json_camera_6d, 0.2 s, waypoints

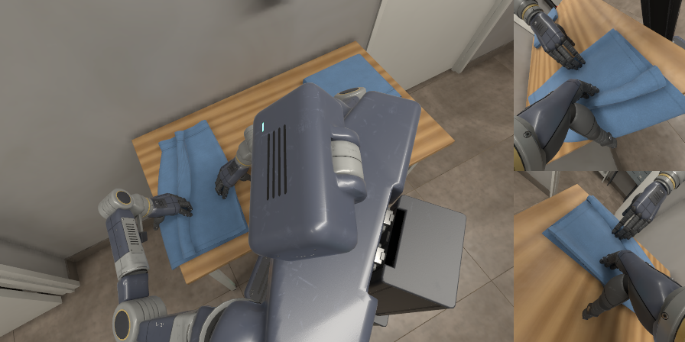R -65 57 1068, 14 41 90, -88 47 -8, 96, tips 15 -13 123, 21 106 124, 4 106 125, -13 107 121, -28 104 102. L -279 163 1024, -5 50 86, -89 37 -27, 96, tips 16 12 123, 21 -105 125, 4 -107 126, -12 -106 122, -28 -104 102. Base. Camera 1794, -7 -45 -89
{"right": {"position": [-0.065, 0.057, 1.068], "rotation": [0.456, 0.781, -0.426, -0.880, 0.468, -0.082], "gripper": 0.096, "thumb": [0.015, -0.013, 0.123], "index": [0.021, 0.106, 0.124], "middle": [0.004, 0.106, 0.125], "ring": [-0.013, 0.107, 0.121], "little": [-0.028, 0.104, 0.102]}, "left": {"position": [-0.279, 0.163, 1.024], "rotation": [0.458, 0.779, -0.428, -0.887, 0.374, -0.269], "gripper": 0.096, "thumb": [0.016, 0.012, 0.123], "index": [0.021, -0.105, 0.125], "middle": [0.004, -0.107, 0.126], "ring": [-0.012, -0.106, 0.122], "little": [-0.028, -0.104, 0.102]}, "base": [0.000, 0.000, 0.000]}

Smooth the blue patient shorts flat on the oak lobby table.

{"right": {"position": [-0.064, 0.057, 1.071], "rotation": [0.455, 0.781, -0.428, -0.878, 0.473, -0.071], "gripper": 0.096, "thumb": [0.015, -0.013, 0.123], "index": [0.021, 0.106, 0.124], "middle": [0.003, 0.106, 0.126], "ring": [-0.013, 0.107, 0.121], "little": [-0.028, 0.105, 0.102]}, "left": {"position": [-0.292, 0.169, 1.022], "rotation": [0.458, 0.779, -0.428, -0.887, 0.373, -0.270], "gripper": 0.096, "thumb": [0.016, 0.013, 0.123], "index": [0.021, -0.105, 0.124], "middle": [0.004, -0.106, 0.126], "ring": [-0.012, -0.107, 0.122], "little": [-0.028, -0.104, 0.102]}, "base": [0.000, 0.000, 0.001]}
